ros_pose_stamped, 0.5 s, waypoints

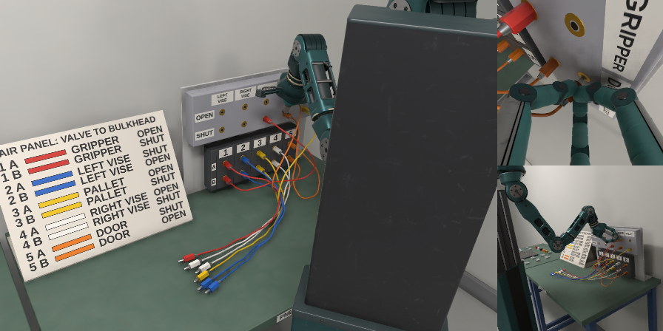R 524 279 270, 81 22 -55, 58 -13 80, 0, tips 0 -12 149, 0 0 145, -11 6 150. Base. Camera -675 63 739, 83 23 -50, 29 -96 5
pose: {position: {x: 0.5236, y: 0.2789, z: 0.2700}, orientation: {x: 0.625, y: 0.619, z: 0.414, w: 0.233}}
gripper: {position: 0.0004}
thumb: {thumb_x: 0.0000, thumb_y: -0.0123, thumb_z: 0.1492}
index: {index_x: -0.0005, index_y: -0.0003, index_z: 0.1447}
middle: {middle_x: -0.0110, middle_y: 0.0064, middle_z: 0.1501}
base: {forward: 0.0000, left: 0.0000, turn_left: 0.000}

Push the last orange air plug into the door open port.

pose: {position: {x: 0.5261, y: 0.2824, z: 0.2700}, orientation: {x: 0.625, y: 0.618, z: 0.415, w: 0.233}}
gripper: {position: 0.0108}
thumb: {thumb_x: 0.0000, thumb_y: 0.0068, thumb_z: 0.1378}
index: {index_x: -0.0165, index_y: -0.0093, index_z: 0.1308}
middle: {middle_x: 0.0140, middle_y: -0.0076, middle_z: 0.1301}
